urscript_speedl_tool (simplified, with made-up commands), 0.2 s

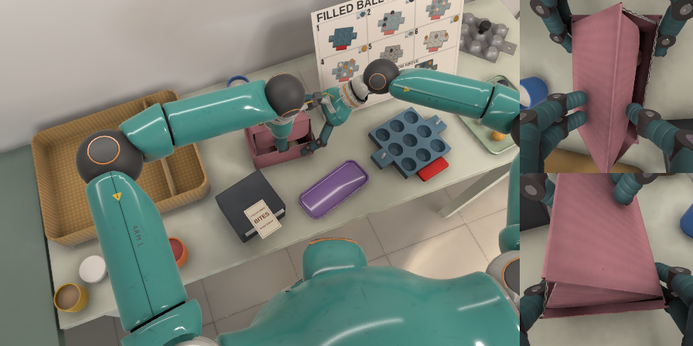R 63 832 476, -68 72 -10, -23 -9 97, 93, tips 0 -58 146, 12 52 147, -12 51 147. L 0 777 444, -8 96 26, 28 28 -92, 39, tips 0 28 146, 12 -28 146, -12 -28 146. Base. Camera 885, -4 92 40, 100 4 0

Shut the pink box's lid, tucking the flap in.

right: speedl(in_tool([0.000, 0.000, 0.000, 0.00, 0.00, 0.00]), a=5)
right: rq_move(98)
right: set_thumb([0.000, 0.000, 0.000])
right: set_index([0.000, 0.000, 0.000])
right: set_middle([0.000, 0.000, 0.000])
left: speedl(in_tool([-0.002, 0.015, 0.015, 0.09, 0.02, 0.00]), a=5)
left: rq_move(177)
left: set_thumb([0.000, 0.000, 0.000])
left: set_index([0.000, 0.000, 0.000])
left: set_middle([0.000, 0.000, 0.000])
set_base([0.000, 0.000, 0.00])
